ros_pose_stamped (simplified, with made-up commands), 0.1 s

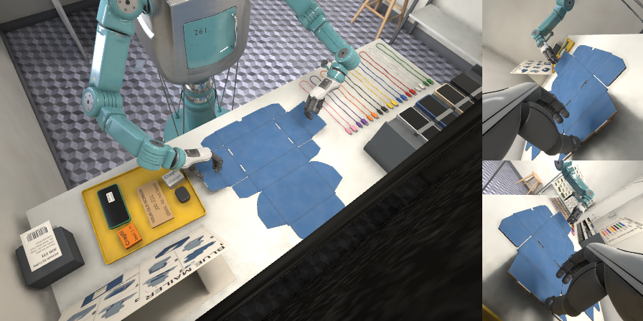R 499 -232 54, 25 19 -95, 8 97 21, 36, tips 16 19 125, 21 69 125, 4 69 126. L 497 225 53, 25 -19 -95, -9 97 -22, 35, tips 16 -19 125, 21 -69 125, 4 -69 126. Base. Camera 892 -429 890, -38 32 -87, 56 83 6
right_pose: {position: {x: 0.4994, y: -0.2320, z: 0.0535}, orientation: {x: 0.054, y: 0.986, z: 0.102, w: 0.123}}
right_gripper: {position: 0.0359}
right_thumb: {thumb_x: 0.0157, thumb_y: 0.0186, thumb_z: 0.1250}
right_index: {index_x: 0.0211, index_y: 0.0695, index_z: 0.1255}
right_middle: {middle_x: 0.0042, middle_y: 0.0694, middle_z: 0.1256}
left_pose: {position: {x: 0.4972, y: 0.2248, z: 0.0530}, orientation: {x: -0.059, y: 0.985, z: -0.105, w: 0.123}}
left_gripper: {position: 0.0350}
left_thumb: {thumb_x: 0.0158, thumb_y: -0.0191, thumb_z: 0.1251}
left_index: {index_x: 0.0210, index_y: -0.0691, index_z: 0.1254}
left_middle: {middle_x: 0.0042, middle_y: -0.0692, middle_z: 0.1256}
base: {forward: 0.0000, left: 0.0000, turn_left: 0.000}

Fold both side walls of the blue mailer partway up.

right_pose: {position: {x: 0.4991, y: -0.2170, z: 0.0661}, orientation: {x: 0.054, y: 0.985, z: 0.108, w: 0.122}}
right_gripper: {position: 0.0211}
right_thumb: {thumb_x: 0.0177, thumb_y: 0.0370, thumb_z: 0.1215}
right_index: {index_x: 0.0211, index_y: 0.0697, index_z: 0.1255}
right_middle: {middle_x: 0.0041, middle_y: 0.0684, middle_z: 0.1248}
left_pose: {position: {x: 0.4968, y: 0.2089, z: 0.0657}, orientation: {x: -0.058, y: 0.985, z: -0.111, w: 0.122}}
left_gripper: {position: 0.0200}
left_thumb: {thumb_x: 0.0179, thumb_y: -0.0375, thumb_z: 0.1211}
left_index: {index_x: 0.0210, index_y: -0.0693, index_z: 0.1255}
left_middle: {middle_x: 0.0043, middle_y: -0.0694, middle_z: 0.1257}
base: {forward: -0.0001, left: -0.0002, turn_left: 0.000}
